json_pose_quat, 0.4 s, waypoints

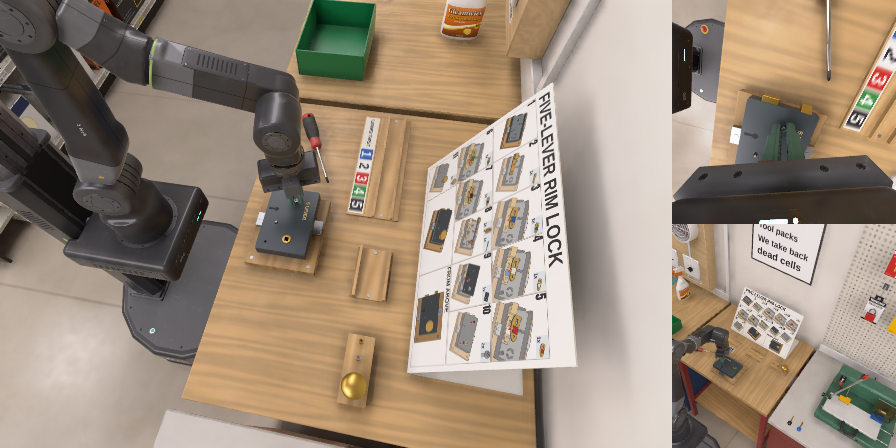R 489 19 958, 0 0 -100, 93 37 0, 7. Base. Camera 681 -398 1672, -12 46 -88, 98 18 -4
{"arm": {"position": [0.489, 0.019, 0.958], "rotation": [0.001, 0.563, 0.827, 0.001], "gripper": 0.007}, "base": [0.000, 0.000, 0.000]}

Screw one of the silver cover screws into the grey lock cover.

{"arm": {"position": [0.489, 0.019, 0.957], "rotation": [0.001, 0.795, 0.607, 0.000], "gripper": 0.000}}
